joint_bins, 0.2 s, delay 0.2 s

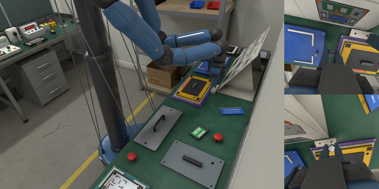R joints -33 30 61 0 -91 51, 521 74 859, -1 0 -100, -31 -95 0, 20. L joints -1 11 92 0 -102 -18, 502 206 874, 0 0 -100, -34 -94 0, 20. Torso joints 750. Base. Camera 400 -912 1537, -24 75 -61, 97 24 -9

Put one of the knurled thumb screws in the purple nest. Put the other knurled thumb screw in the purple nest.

128 128 127 128 128 128 27 128 128 127 128 128 128 28 128 128 128 128
